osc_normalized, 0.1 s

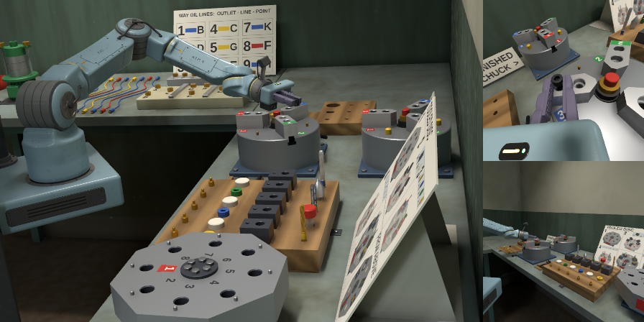R 649 -120 138, 35 -92 -17, -93 -36 3, 15. Base. Camera -166 -1643 622, 37 86 -35, 90 -43 -9

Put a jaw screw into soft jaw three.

[0.000, 0.000, 0.004, 0.000, 0.000, 0.000, 0.29, 0.000, 0.000, 0.000]
